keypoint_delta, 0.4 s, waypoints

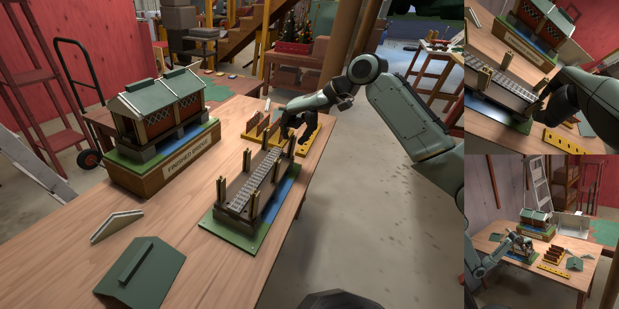R 202 360 590, -2 100 4, -83 -4 55, 16, tips 20 32 148, 20 81 150, 8 54 85, -13 50 75. Base. Camera 508, 1 59 81, 100 -2 0

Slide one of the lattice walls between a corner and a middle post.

R500466500496500503503500498t500500500i500499500m500500503r500499504 B500500500
